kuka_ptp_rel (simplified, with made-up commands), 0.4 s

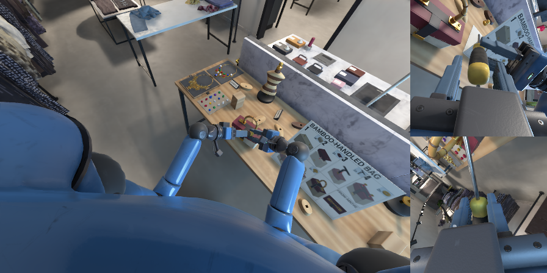R joints 3 -1 117 44 -80 73, 523 -82 1090, 49 67 -56, -71 -6 -70, 27. L joints -14 -5 122 39 -68 12, 489 -22 1120, 51 -73 -46, -31 -66 69, 49. Torso joints 810. Base. Head 18 60. Camera 94 21 1719, 47 15 -87, 31 -95 0

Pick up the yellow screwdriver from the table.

R: GRIP(0.0)
L: PTP_REL {A1 -3.84, A2 3.06, A3 -6.64, A4 -1.92, A5 4.95, A6 0.63}
